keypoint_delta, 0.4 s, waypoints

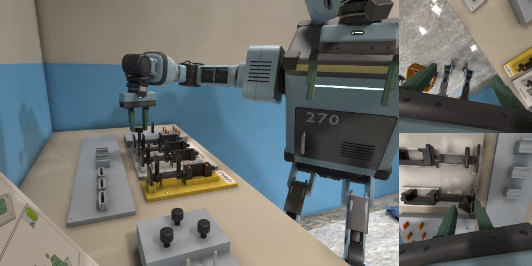R -204 216 837, -1 100 0, -80 0 -60, 34. L 271 51 463, 0 100 0, -87 0 49, 110. Base. Camera 300, 1 27 96, 100 -2 0

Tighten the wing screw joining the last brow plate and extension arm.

R501500500459500487536500512 L500500500
